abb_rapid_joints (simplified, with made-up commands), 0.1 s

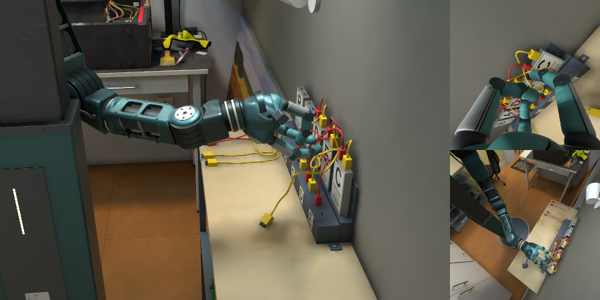R joints 124 15 79 109 -33 79, -134 -558 197, 1 -90 -44, 4 44 -89, 22, tips 0 15 119, 16 9 152, -22 13 152. Torso joints 720. Base. Camera -1049 -283 688, 87 -10 -48, -11 -99 0
MoveAbsJ [123.6,14.6,79.4,108.6,-33.3,79.0], v10, fine, tool0;
g_MoveTo 22.5;
Set_thumb [0.0,15.0,119.5];
Set_index [15.8,9.1,152.2];
Set_middle [-22.0,12.7,152.4];
Set_torso [719.6];
Set_base [0.0,0.0,0.0];

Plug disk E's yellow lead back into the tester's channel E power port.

MoveAbsJ [123.7,14.7,82.0,101.2,-33.8,85.1], v300, fine, tool0;
g_MoveTo 22.3;
Set_thumb [0.0,15.2,119.3];
Set_index [15.1,8.9,151.8];
Set_middle [-22.2,12.7,152.0];
